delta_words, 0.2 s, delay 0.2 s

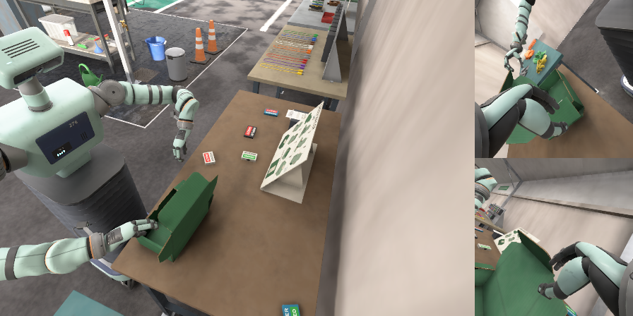R -231 657 337, 53 73 44, 75 -64 17, 37, tips 12 14 104, 17 64 106, 3 64 105. L -195 712 689, 8 100 -4, 29 1 96, 26, tips 13 -20 104, 18 -58 105, 4 -59 105. Base. Camera 1695, 3 72 69, 100 -4 0

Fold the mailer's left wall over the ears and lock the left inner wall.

R left 2 up 1 open 1t500500500i500500499m500501500 L down 1 away 1 open 1t499500500i500500500m500500500 B500500500
